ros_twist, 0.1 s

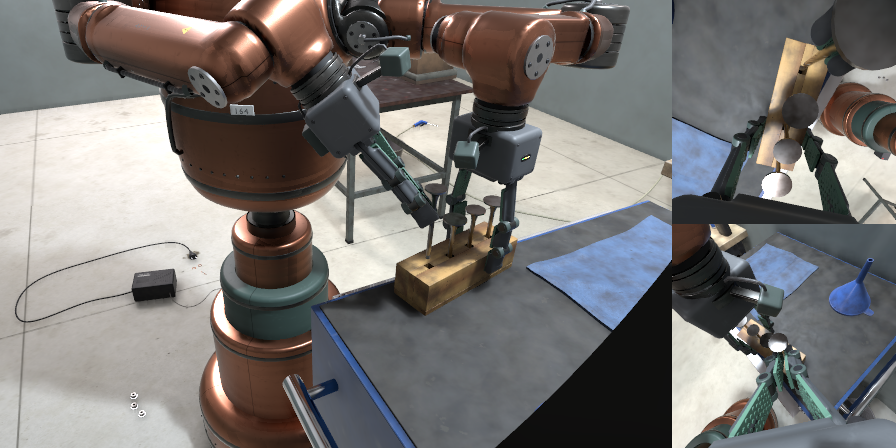R 453 440 1111, -15 61 -78, 97 26 1, 5. L 371 508 1019, 0 0 -100, -56 -83 0, 59. Camera 984 511 1414, -80 -27 -53, -33 95 1

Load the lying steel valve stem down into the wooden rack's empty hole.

right_twist: {linear: {x: 0.000, y: 0.000, z: 0.000}, angular: {x: 0.00, y: 0.00, z: 0.00}}
right_gripper: {position: 0.000}
left_twist: {linear: {x: 0.000, y: 0.000, z: 0.000}, angular: {x: 0.00, y: 0.00, z: 0.00}}
left_gripper: {position: 0.050}
